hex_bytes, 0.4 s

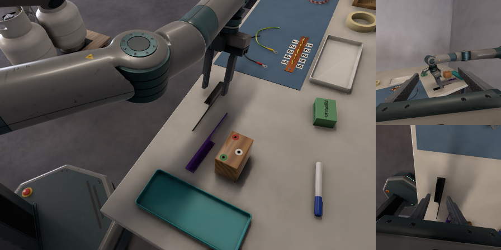R 42 563 564, -18 94 -30, 85 0 -52, 52. L -114 297 845, 53 7 -85, -83 -17 -53, 128. Camera 1396, -5 79 60, 100 7 0

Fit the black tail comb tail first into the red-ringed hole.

7DE7F87FD8008008019768008008037FF800800000
